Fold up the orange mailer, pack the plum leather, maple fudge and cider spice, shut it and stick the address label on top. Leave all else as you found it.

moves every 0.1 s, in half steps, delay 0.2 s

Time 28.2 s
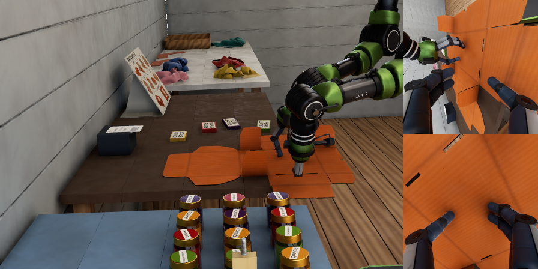C516 R561634653500600500585500447060t500462646i512538647m488538647e640554696 L558619601502553585496585447060t500539645i512462647m488462647e636556594

L626560493499502488500
Rt500498501 L577578512
Ri500501500 L537570544
R504512502t500498501 L516540567
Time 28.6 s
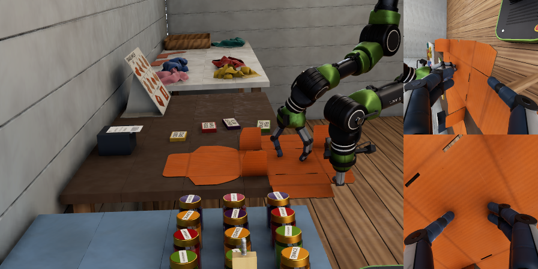C516 R561634653501600500585499447060t500461645i512538647m488538647e640554696 L583625597505553585503585447060t500539645i512462647m488462647e651558600

L508484568
Rt500497500 L507436556
Rm500501500 L507406554
L508398566
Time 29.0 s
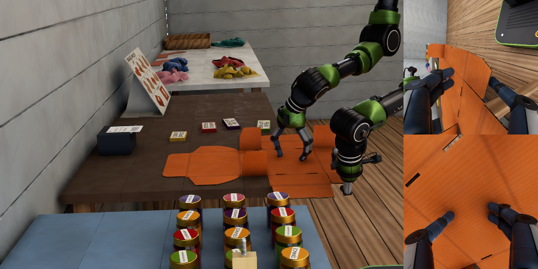C516 R561634653500600500585500447060t500461646i512538647m488538647e640554696 L587633604507553585504585447060t500539645i512462647m488462647e655558601

L507416590
Ri500501500 L508446610t500498501
L509488620
L507526616t500497500
